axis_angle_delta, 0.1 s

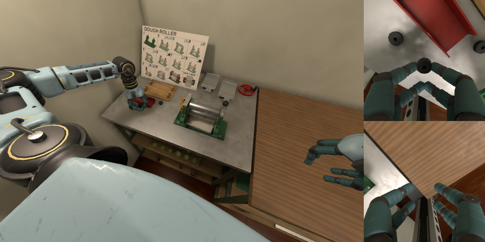R 370 -264 215, 0 0 -100, -51 -86 0, 32, tips 19 -24 131, 19 24 131, -19 24 131, -19 -25 131. L 382 435 55, -8 -8 -99, 72 -69 0, 18, tips 18 17 131, 19 -18 131, -19 -6 127, -19 6 127. Base. Head 29 56. Camera 115 35 557, 49 27 -83, 48 -88 0

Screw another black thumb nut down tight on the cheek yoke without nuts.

right position: 0.0 0.0 0.0; rotation: 1.00 0.02 -0.01 0.1; gripper: 3.2; thumb: 0.0 -0.1 0.0; index: 0.0 0.0 0.0; middle: 0.0 0.1 0.0; ring: 0.0 -0.1 -0.1
left position: 1.1 -3.3 2.3; rotation: -0.02 -0.01 1.00 19.0; gripper: 0.4; thumb: 0.0 -1.1 -0.4; index: 0.0 1.8 -0.7; middle: 0.0 0.5 -0.2; ring: 0.0 -0.5 -0.2
base: 0.0 0.0 0.0
head: -0.1 0.0
